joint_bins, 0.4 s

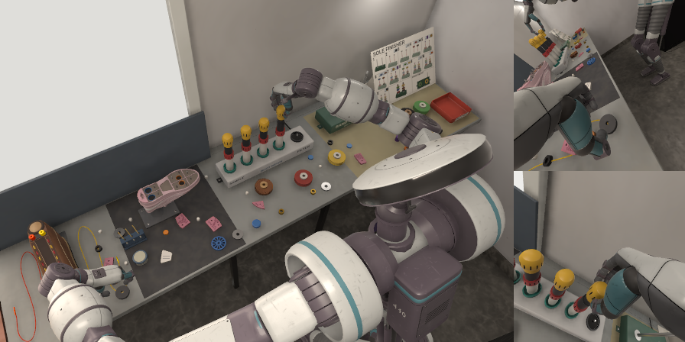R joints 74 41 -50 103 40 -84 46, 787 -183 287, 0 0 -100, 100 0 0, 35, tips 21 30 153, 33 86 154, 9 86 154. L joints 34 67 -21 65 108 -86 -106, 524 672 52, 1 0 -100, -8 100 0, 32, tips 24 -22 137, 24 -94 138, 9 -55 93. Torso joints 511. Base. Camera -110 476 1403, 50 -30 -81, -51 -86 1

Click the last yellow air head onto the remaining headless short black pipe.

123 129 127 130 122 133 130 41 129 144 121 128 120 125 127 121 125 128 121 127 122 124 132 124 69 128 128 128 128 128 128 128 128 128 128 128 128 128
